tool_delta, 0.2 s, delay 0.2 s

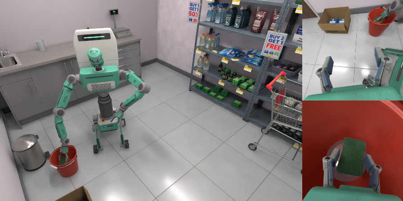R -977 1755 1363, -11 84 -53, -98 0 20, 66. L -397 1390 1547, -46 67 -58, -79 0 62, 102. Base. Camera 1955, 0 57 82, 100 0 0

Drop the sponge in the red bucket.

R499500500500500500519 L500500500 B500500500
